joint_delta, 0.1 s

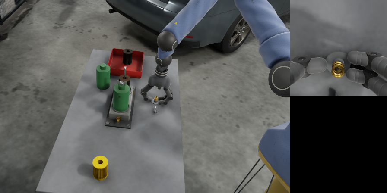R joints 14 115 -45 128 -53 2 -38, 374 -661 3, 0 -1 -100, -90 44 -1, 30, tips 0 -29 159, 15 23 160, -15 23 160. Torso joints 596. Base. Camera 926 240 928, -36 -67 -65, -91 39 10

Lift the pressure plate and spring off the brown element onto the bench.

R500500500500500499500498 B500500500
